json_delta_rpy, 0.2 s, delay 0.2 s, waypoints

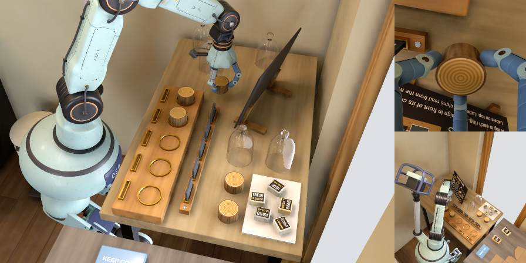R 344 245 77, 0 0 -100, 34 94 0, 50, tips 0 -32 146, 29 17 146, -29 17 146. Base. Camera 524 -864 1013, -16 67 -72, 97 23 0

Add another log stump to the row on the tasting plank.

{"arm": {"position": {"x": -21.4, "y": -56.7, "z": 34.0}, "rotation": {"roll": 0.0, "pitch": 0.3, "yaw": 0.1}, "grip": 0.25, "thumb": {"thumb_x": 0.0, "thumb_y": 11.9, "thumb_z": -3.7}, "index": {"index_x": -15.3, "index_y": -8.6, "index_z": -5.5}, "middle": {"middle_x": 15.4, "middle_y": -8.6, "middle_z": -5.5}}, "base": {"forward": -0.5, "left": -0.3, "turn_left": 0.0}}
